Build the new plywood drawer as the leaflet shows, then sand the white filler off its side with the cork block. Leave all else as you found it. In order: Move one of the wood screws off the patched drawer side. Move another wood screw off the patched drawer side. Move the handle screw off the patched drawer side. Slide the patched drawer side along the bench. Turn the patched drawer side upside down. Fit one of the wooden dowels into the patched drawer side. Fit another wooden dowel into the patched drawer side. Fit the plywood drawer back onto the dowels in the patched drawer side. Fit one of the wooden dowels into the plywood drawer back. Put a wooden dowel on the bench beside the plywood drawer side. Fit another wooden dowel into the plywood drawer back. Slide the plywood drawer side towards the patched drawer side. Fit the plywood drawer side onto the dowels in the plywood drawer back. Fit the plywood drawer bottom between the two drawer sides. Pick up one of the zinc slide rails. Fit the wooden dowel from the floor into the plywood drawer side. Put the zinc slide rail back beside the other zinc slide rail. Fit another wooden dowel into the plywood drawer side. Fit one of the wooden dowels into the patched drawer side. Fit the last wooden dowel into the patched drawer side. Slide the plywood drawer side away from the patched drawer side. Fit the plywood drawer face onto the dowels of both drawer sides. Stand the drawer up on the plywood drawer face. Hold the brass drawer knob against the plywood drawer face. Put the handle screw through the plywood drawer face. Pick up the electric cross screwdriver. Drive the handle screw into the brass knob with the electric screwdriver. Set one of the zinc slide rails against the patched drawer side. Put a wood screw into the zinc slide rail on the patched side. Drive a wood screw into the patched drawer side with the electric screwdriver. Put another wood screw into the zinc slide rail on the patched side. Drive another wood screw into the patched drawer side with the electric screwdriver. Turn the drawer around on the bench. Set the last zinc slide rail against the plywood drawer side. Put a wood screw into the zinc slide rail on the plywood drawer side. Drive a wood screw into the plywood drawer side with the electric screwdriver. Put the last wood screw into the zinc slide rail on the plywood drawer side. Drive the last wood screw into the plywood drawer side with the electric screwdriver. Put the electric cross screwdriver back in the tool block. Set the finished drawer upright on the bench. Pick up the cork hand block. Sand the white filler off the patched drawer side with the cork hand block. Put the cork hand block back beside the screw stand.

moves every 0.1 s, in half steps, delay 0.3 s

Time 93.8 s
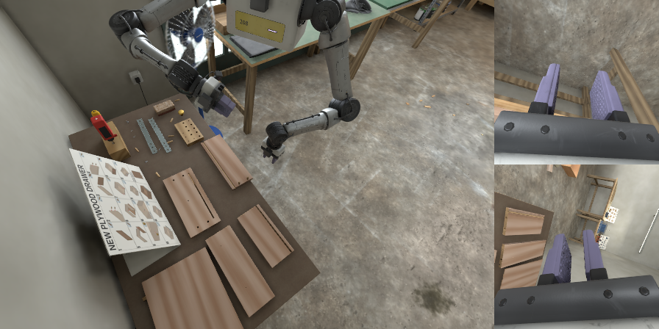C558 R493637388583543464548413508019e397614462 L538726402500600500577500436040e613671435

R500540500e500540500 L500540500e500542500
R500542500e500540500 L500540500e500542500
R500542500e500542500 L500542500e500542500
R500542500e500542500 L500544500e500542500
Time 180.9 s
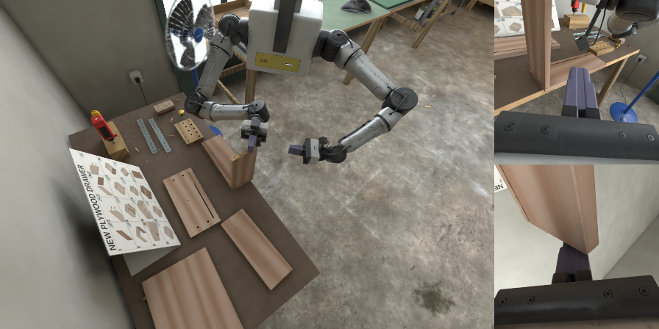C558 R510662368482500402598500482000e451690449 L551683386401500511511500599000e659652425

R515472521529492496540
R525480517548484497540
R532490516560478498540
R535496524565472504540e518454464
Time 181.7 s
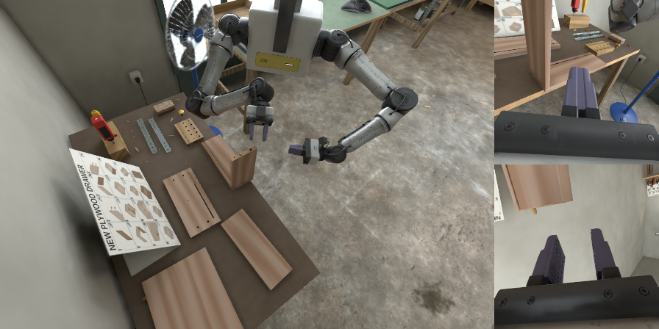C558 R518655376497543410600504499040e455681441 L551683386401500511511500599000e659652425

R435508530549486529500e430406496
R403510517541504522500e418412513
R392510508533518511500e411418528
R389510507530528503500e416428537
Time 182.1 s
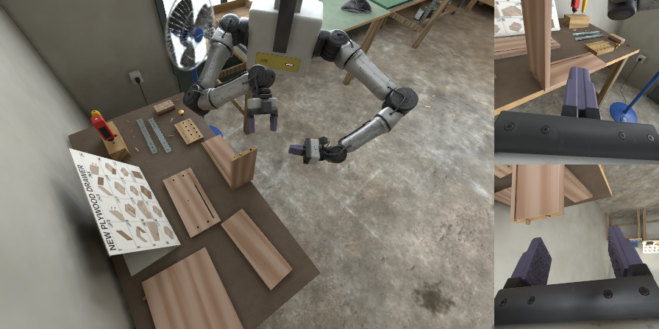C558 R520656385506576435595515527076e453668436 L551683386401500511511500599000e659652425

R391506511529532499500e420430544
R394504518531534495500e430434546
R400502529538534492500e436434547
R424496546549526486500e452436540 Le499502498
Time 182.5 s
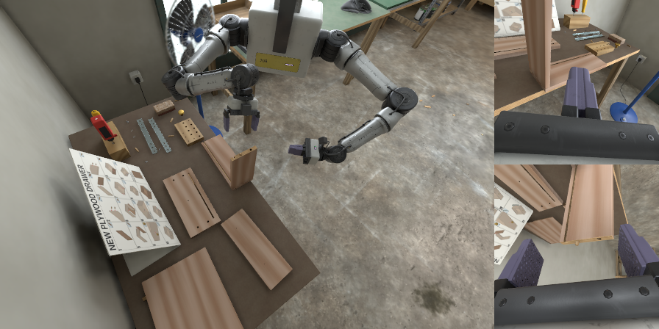C558 R498658388493590457596518522094e435651441 L551683386401500511511500599000e659652425

R450488557560520481500e471444529
R483480557565508477500e489440515
R505482551564496475500e506448501
R511486539552492479500e512464493
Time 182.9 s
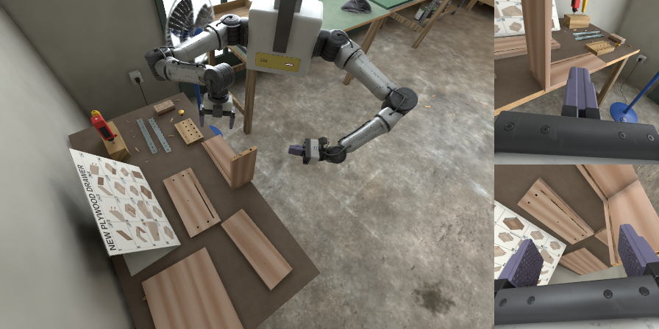C558 R478658394492599487600509503094e422637451 L551684386401500511511500599000e659652425

R509492526538492484500e513478491
R505498514521496492500e508488494
hold
hold
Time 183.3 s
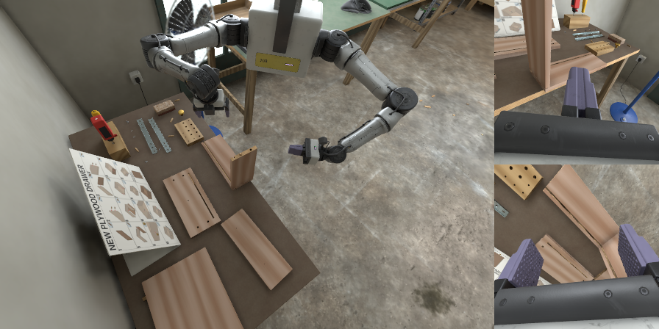C558 R476655405508595530600491502094e421626453 L551683386401500511511500599000e659652425

hold
L498524501498498487540
L498550504494498472540
L496578505490498455540
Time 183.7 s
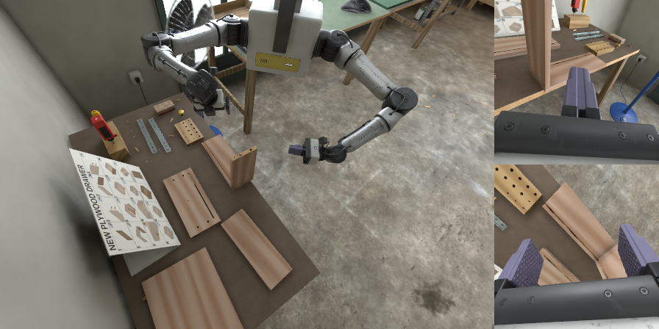C558 R477654407510591539599488503094e422625452 L551683386401500511511500599000e659652425

L496600505487496442540e470448472
L498610507485496436540e449438461
Re500500500 L499606506487496438540e432430455
L502586503489496448540
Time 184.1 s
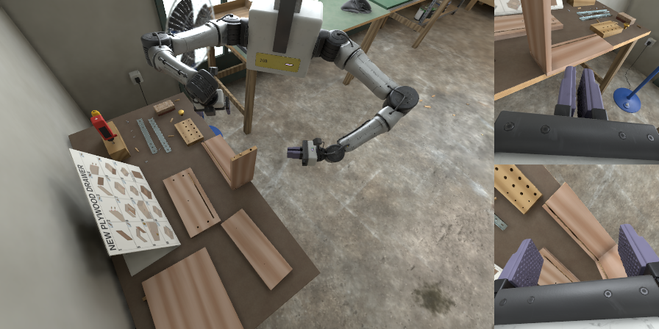C558 R477654407510591539599488503094e422625452 L551690387401514509510501600008e657649423

L504562502492496462540
L504532502495498479540
L501510502498500491537
hold
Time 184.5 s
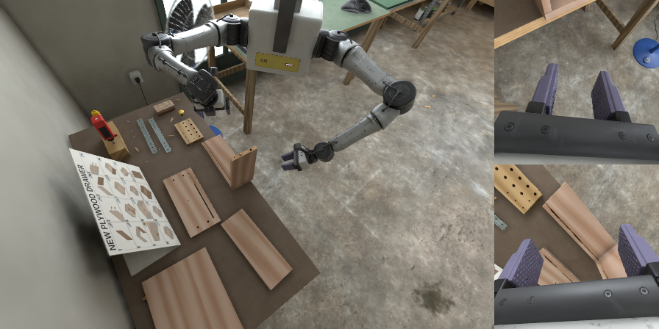C558 R476655406510591539599488503094e422625452 L550715388419559503508507599048e645636414

hold
hold
L500500500
R500496500 L500496500
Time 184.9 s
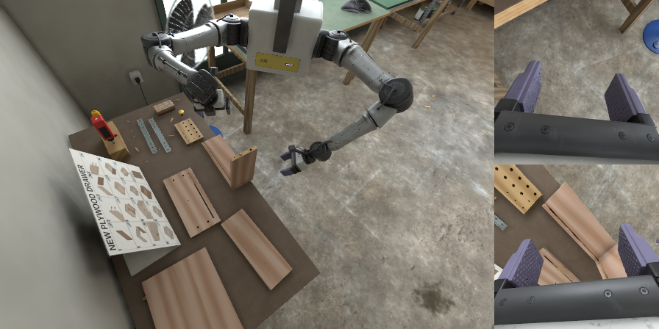C558 R477654406510591539599488503094e422625452 L551719389425567500508509599084e640632412

R500486500e502486499 L500486500e502488499
R502470499e502470499 L500470500e502472499
R502456499e502458499 L500456500e500458500
R499448498e502454499 L500448497e501450502
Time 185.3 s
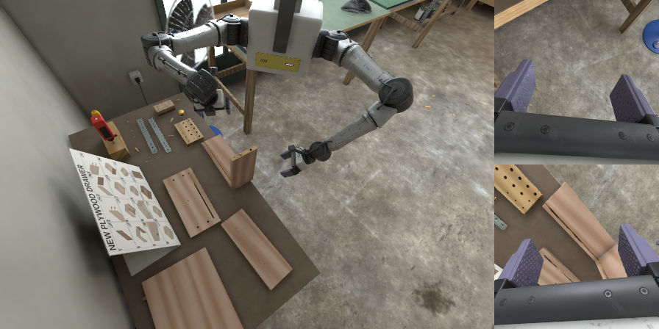C558 R477654407510591539599488503094e422625452 L550719389425567501509509599094e640632412

R500448500e502454499 L500448500e501450502
R500456500e500456500 L500456500e500456500
R500460500e500458500 L500460500e500458500
R500460500e500460500 L500460500e500460500
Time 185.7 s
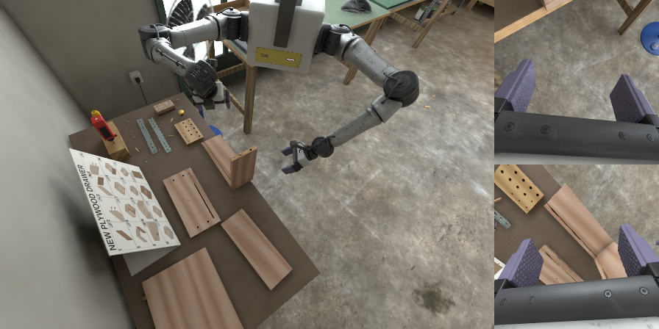C558 R477645406510591539599488502094e422617452 L551710388425567500508509599094e640624412

R500460500e500460500 L500460500e500460500
R500460500e500460500 L500460500e500460500
R500460500e500460500 L500462500e500460500
R500466500e498462501 L500468500e499466498
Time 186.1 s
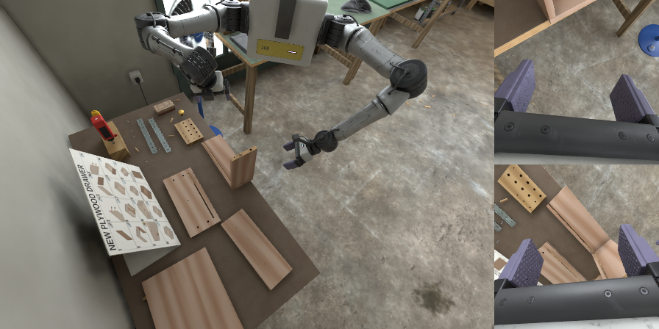C558 R477637406510591539599488503094e422607452 L551702388425567501508509599094e640614412

R500482500e498472501 L500480500e499478498
Le503494500
hold
hold
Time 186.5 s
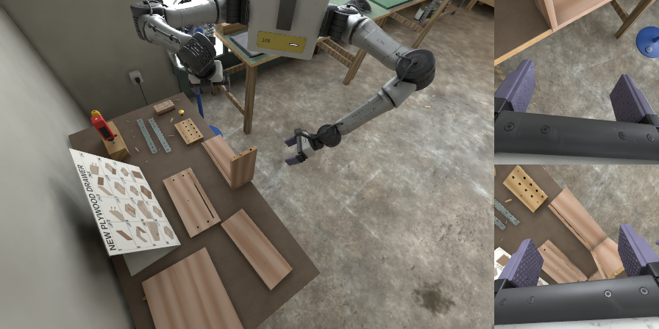C558 R477628406510591539599488503094e422599452 L551693388425567501508509599094e640606412

R500498500
hold
R494506505500500500460
R482522513498502501460e483498517
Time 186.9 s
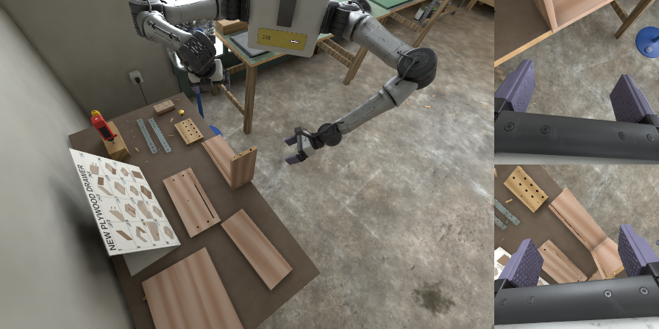C558 R477627406510591539599488503094e422597452 L551692388425567501509509599094e640606412

R468544524494504502460e466502535
R453562534492504503500e454514549
R444574539491504504460
R442576540491506504460
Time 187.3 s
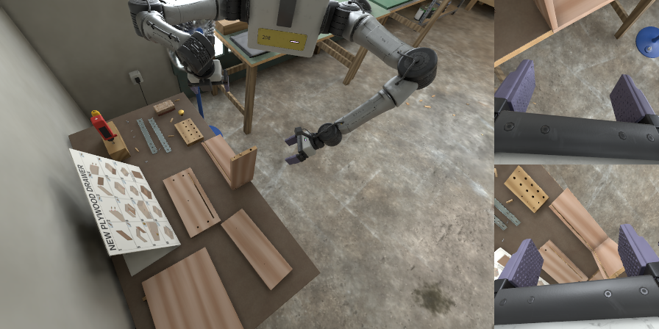C558 R475629407510592539599488502094e420597454 L551692388425567501509509599094e640606412

R442576540490506503462 L500500500
R442576540490506503500
R442576540491506504500
R444576541491504504500
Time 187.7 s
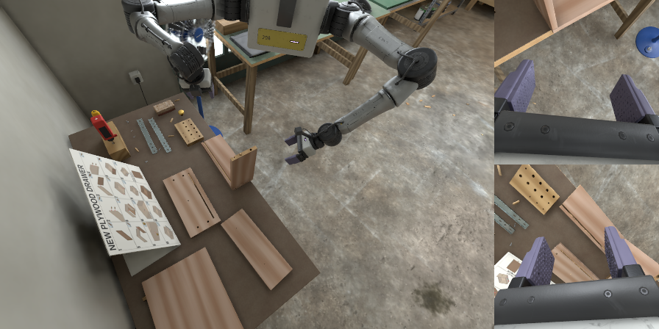C558 R464644415509594532600491499059e410602465 L551692388425567501509509599094e640606412

R442576540491504504500
R442574540491506504500
R442574540491506504500
R442576540490506503500
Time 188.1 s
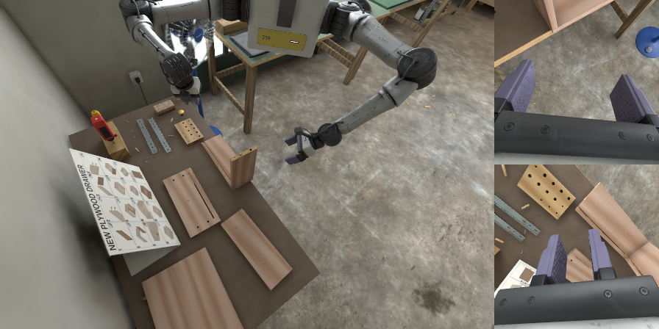C558 R452661424508597525600493496030e401610479 L551692388425567501509509599094e640606412

R442576540490506503500
R442574540491506504500
R444574539491506504500
R444576539491506504500
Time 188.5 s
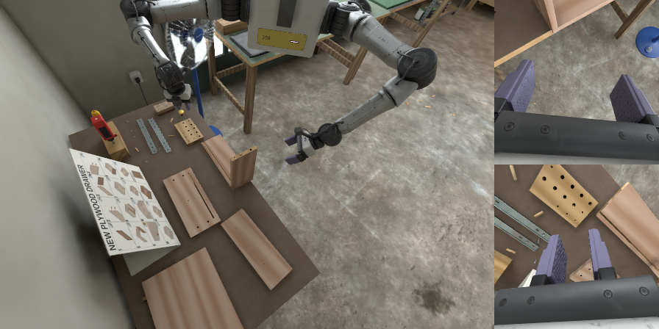C558 R439677432506598518600495492030e396615494 L551692388425567501509509599094e640606412

R442576540491504504500
R444574541491504504500
R442574540491506504500
R442574540491506504500
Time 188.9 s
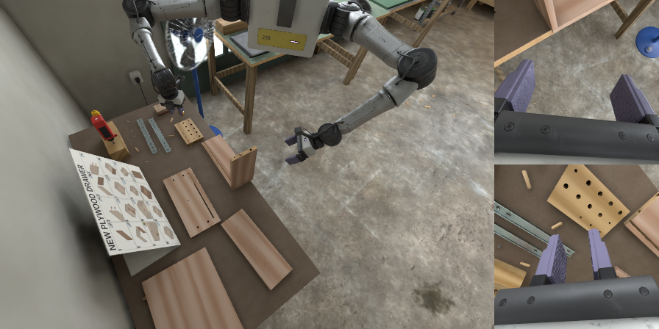C558 R429691440504599512599497489030e394619506 L551692388425567501509509599094e640606412

R447566536491506504500
R459550528492504503500
R476532518
hold
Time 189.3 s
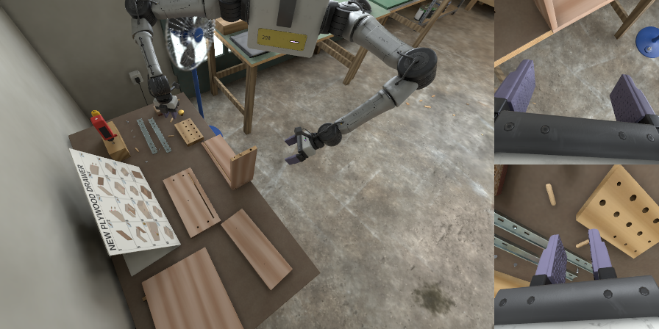C558 R415710450501600504599499485030e393621514 L551692388425567501509509599094e640606412

R498502501498500501500
hold
hold
R500520500
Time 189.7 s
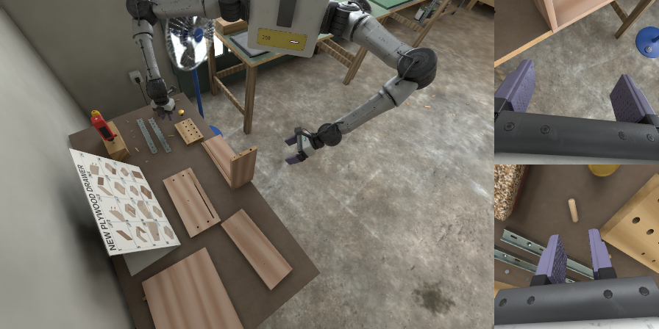C558 R409717454500600501599500483030e393622517 L551692388425567501509509599094e640606412

R499538498e502510476
R500544497
R500538497499502498500
R501532502
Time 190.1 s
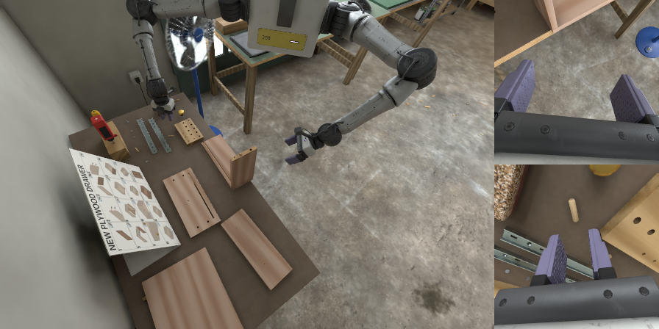C558 R409719454500600500599500483030e393622516 L550692388425567501509509599094e640606412

R498524501500500500500
R500514500
hold
hold
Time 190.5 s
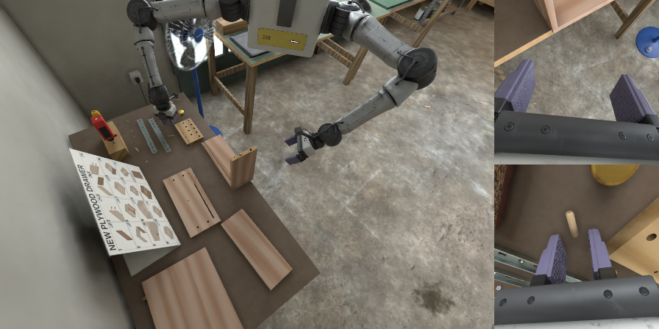C558 R409727454501600500598499482030e394625512 L551692388425567501509509599094e640606412

R500502500500500500470
hold
hold
hold
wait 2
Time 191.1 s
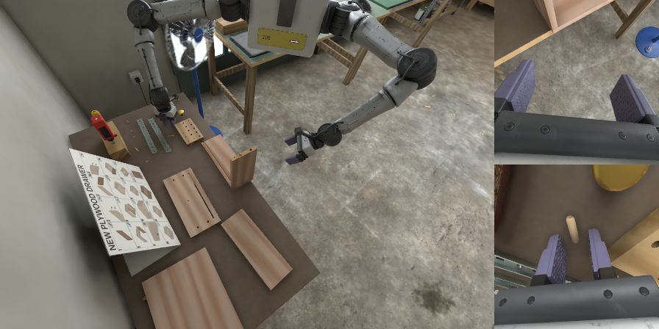C558 R409729454500600500598500482030e394626511 L550692388425567501509509599094e640606412

hold
hold
hold
hold
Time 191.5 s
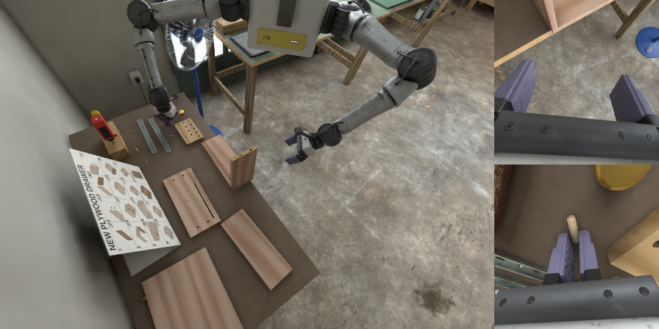C558 R408729454500600500598500482007e394626511 L550692388425566501509509599094e640606412

R503488500
R503474498497500500500
R512458489490498500500
R525450477482494499500
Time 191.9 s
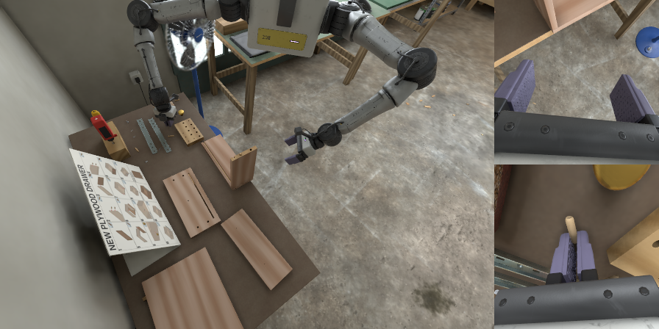C558 R408729454500600500598500483006e394626511 L550692388425567501509509599094e640606412

R549448459466490498500
R567448443452488496500
R579448435444486494500
R577448433442486495500
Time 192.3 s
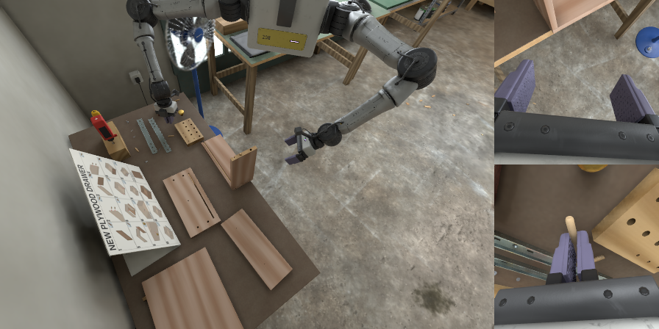C558 R412719450501599490599498486006e394623515 L550692388425566501509509599094e640606412

R579448435442486495500
R581446435441484494500
R581446435442484495500
R578446438444486494500
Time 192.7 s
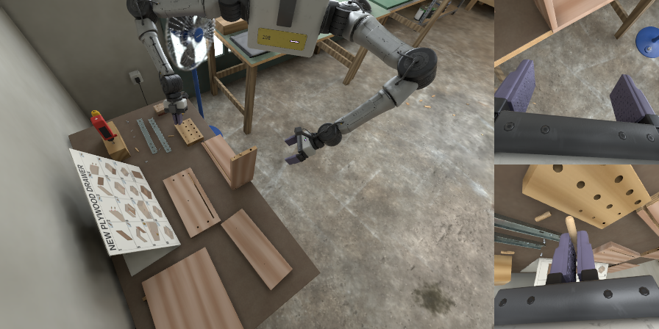C558 R429708436507587452600491498006e393621518 L551692388425567501509509599094e640606412

R581444438444486494500e507538472
R582442440442486495500e511546465
R582440440442484495500
R581440441442484495500
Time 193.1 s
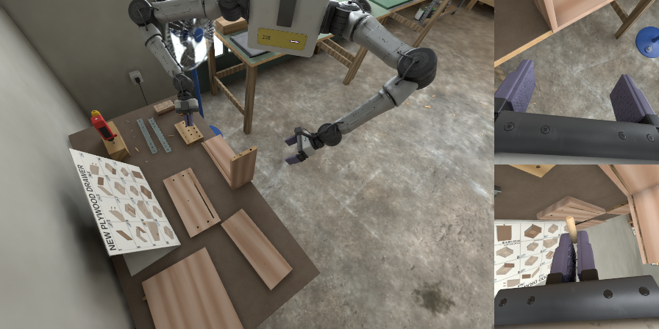C558 R444698425515564425599490511006e394627515 L551692388425567501509509599094e640606412

R579442442445486496500
R580442444449488495500
R580444444465492496500
R579448442480496497500e533534426
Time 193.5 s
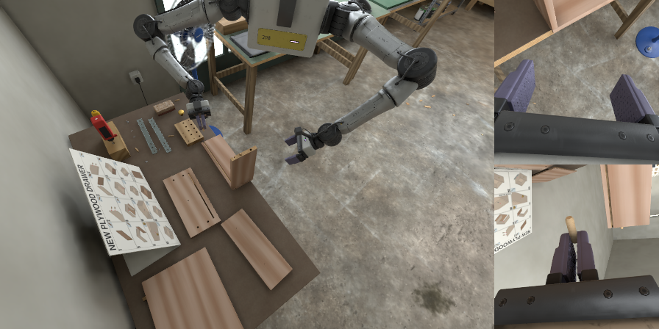C558 R463684410528522407596495528006e397638508 L550692388425567501509509599094e640606412

R579448442490498500500e533516416
R577450443
R577452446
R577452446
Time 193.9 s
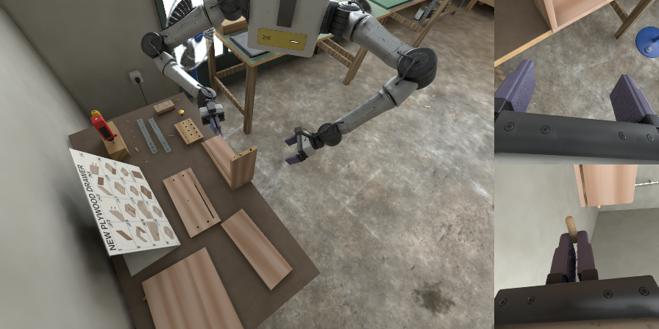C558 R481672398533500406594499533006e404650495 L551692389425567501509509599094e640606412

R577452446e546490411
R576454444e549484412
R564464448
R548480454
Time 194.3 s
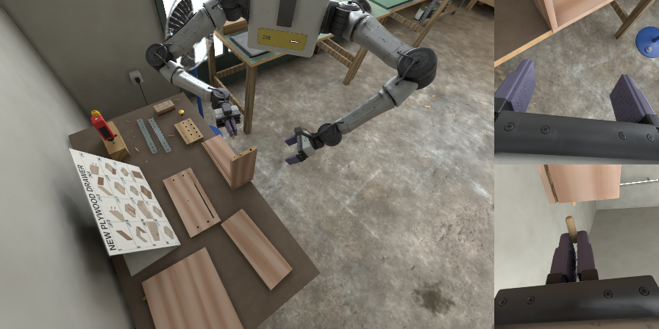C558 R497661386533499406594500533006e413651477 L551692388425567501509509599094e640606412

R532496462
R518508467
R509510478
hold
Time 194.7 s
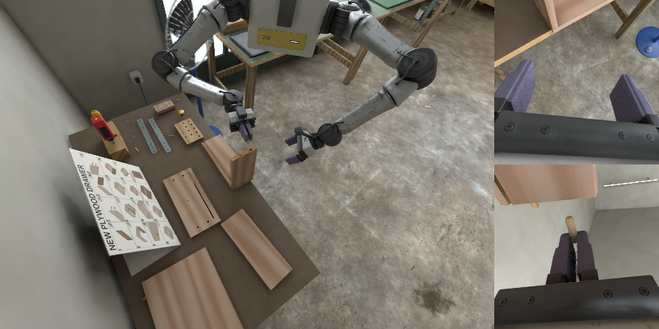C558 R510655375533499406594500533006e423649461 L551692388425567501509509599094e640606412

hold
R498500501
hold
hold
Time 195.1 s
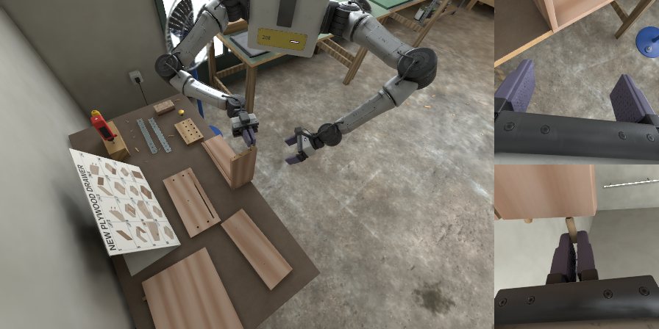C558 R512657372533499406594500533006e427651458 L551692388425567501509509599094e640606412

R498502501
R498506501499500498500
R498508501
R500508500
R500508500
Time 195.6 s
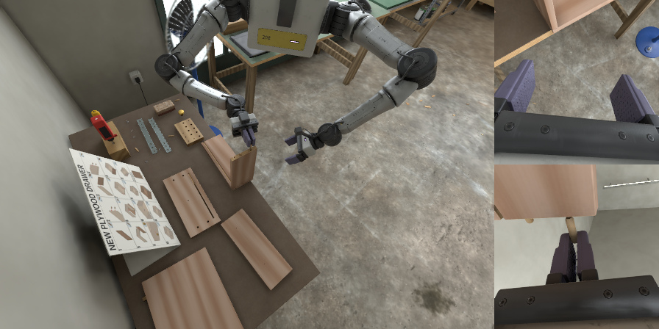C558 R511657372533499406594500533006e427651458 L551692388425567501509509599094e640606412

R500508500
R500508500
R497508500
hold
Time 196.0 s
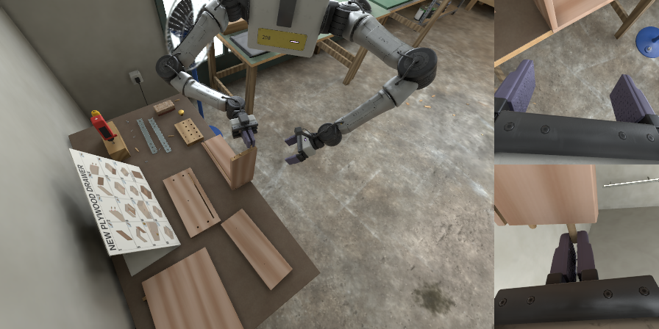C558 R512659372534499406594499534006e427653459 L551692388425567501509509599094e640606412

hold
R497506500501500502510
R497506500501500502509
hold
hold
